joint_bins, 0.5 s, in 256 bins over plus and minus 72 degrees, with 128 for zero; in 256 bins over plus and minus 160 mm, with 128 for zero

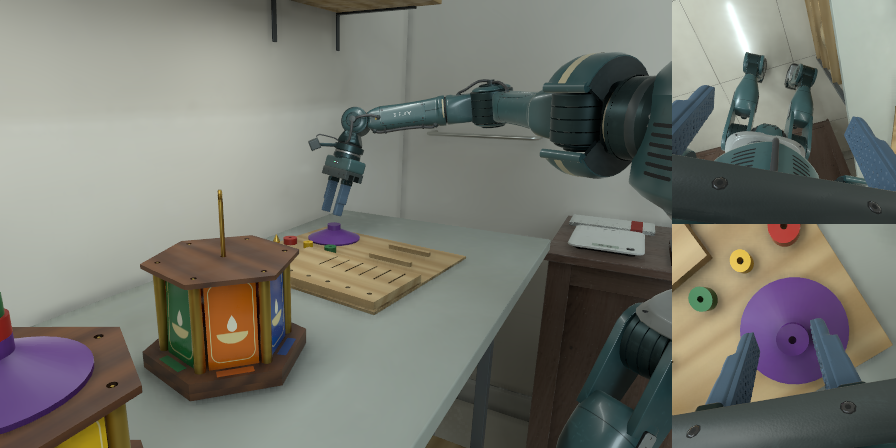R joints 84 114 -95 72 -71 69 -46, 213 -733 82, 31 1 -95, 1 -100 -1, 44. L joints 154 11 -113 77 -29 101 -121, 352 26 451, 0 0 -100, 0 -100 0, 110. Torso joints 378. Base. Camera 749 263 345, -46 -85 -26, -88 48 1

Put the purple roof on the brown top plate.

128 128 128 128 128 127 127 102 128 128 128 128 128 128 128 255 128 128 128 128
